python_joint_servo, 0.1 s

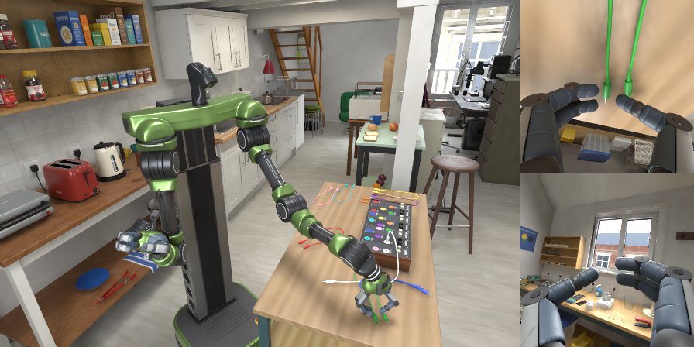R joints 40 2 142 57 -51 28, 505 -469 449, 69 -52 50, -68 -70 22, 21, tips 0 -19 129, 12 18 131, -12 18 131. L joints -10 48 48 -32 -66 -117, 797 142 24, 12 -7 -99, 71 70 4, 21, tips 0 20 130, 12 -19 130, -12 -19 130. Torso joints 529. Base. Camera 1173 -615 877, -72 57 -39, 64 77 -5
right.servo_j([0.691, 0.031, 2.472, 0.996, -0.898, 0.494])
right.gripper.move(0.021)
right.move_thumb(0.000, -0.019, 0.129)
right.move_index(0.012, 0.018, 0.131)
right.move_middle(-0.012, 0.018, 0.131)
left.servo_j([-0.175, 0.829, 0.836, -0.564, -1.152, -2.046])
left.gripper.move(0.021)
left.move_thumb(0.000, 0.020, 0.130)
left.move_index(0.012, -0.019, 0.130)
left.move_middle(-0.012, -0.019, 0.130)
torso.move(0.529)
base.move(0.000, 0.000, 0.000)

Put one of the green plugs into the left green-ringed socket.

right.move_thumb(0.000, -0.020, 0.129)
left.servo_j([-0.175, 0.828, 0.814, -0.577, -1.132, -2.011])
left.move_thumb(0.000, 0.020, 0.129)
left.move_index(0.012, -0.020, 0.131)
